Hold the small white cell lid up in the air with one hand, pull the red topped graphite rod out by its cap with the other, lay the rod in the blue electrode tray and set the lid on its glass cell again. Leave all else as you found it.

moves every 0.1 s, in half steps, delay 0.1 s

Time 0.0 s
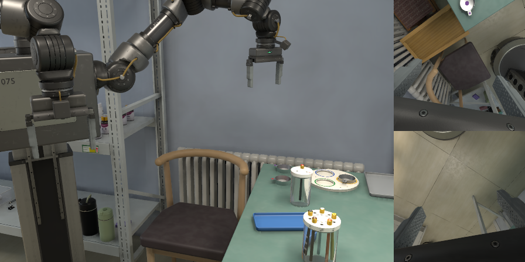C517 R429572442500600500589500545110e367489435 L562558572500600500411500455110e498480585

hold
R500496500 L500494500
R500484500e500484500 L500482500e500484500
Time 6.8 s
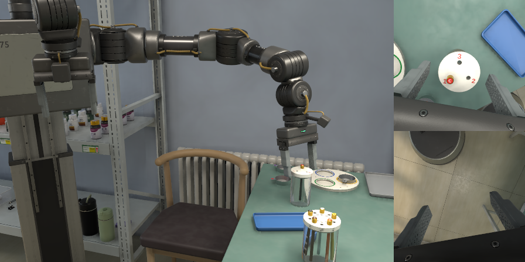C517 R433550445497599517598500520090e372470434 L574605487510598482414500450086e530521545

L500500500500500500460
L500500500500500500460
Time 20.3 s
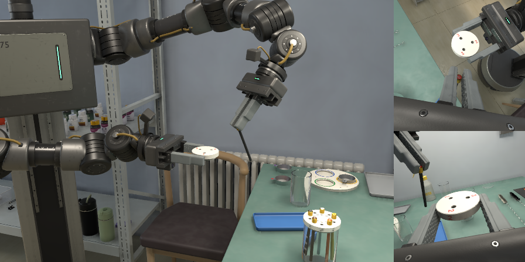C517 R509575440593503464464497407059e382573448 L525563449445578471454500589009e522494524

L544590519513528469500e472530422
L544592517512528467500e475538433
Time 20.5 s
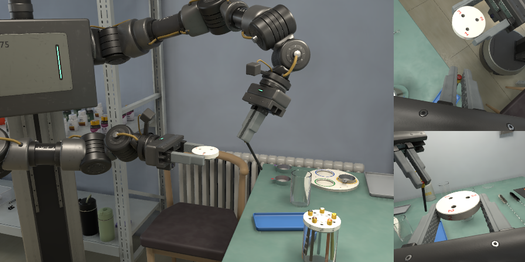C517 R509575440593503464464497407059e382573448 L531573451452586482464500593009e518497513

L544592517510528467500e478546443
L544588517510528467500e483550452
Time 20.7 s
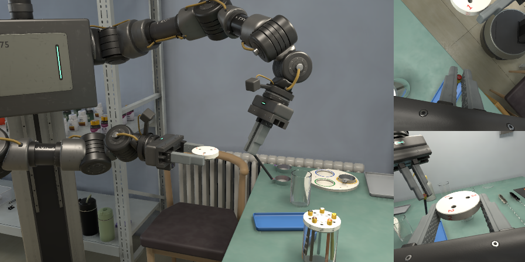C517 R509574440593503464464497407059e382573448 L534579452458590487471500596009e517499510

L544588517508528467500e486554464
L545586515506528466500e494554477
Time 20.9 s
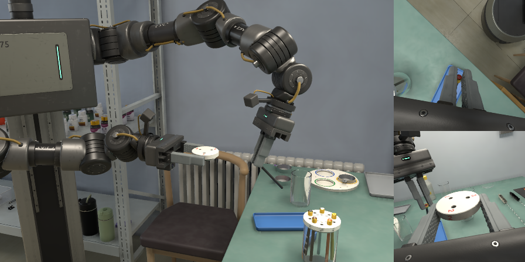C517 R509575440593503464464497407059e382573448 L539590454469595495482500598009e515506503

L545584513504526466500e501556490
L541574511501524470500
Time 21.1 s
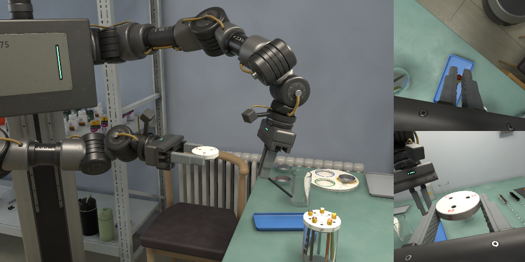C517 R509575440593503464464497407059e382573448 L543596455477597498489500599009e515509502

L535562510501520476500
L519534506500512486500
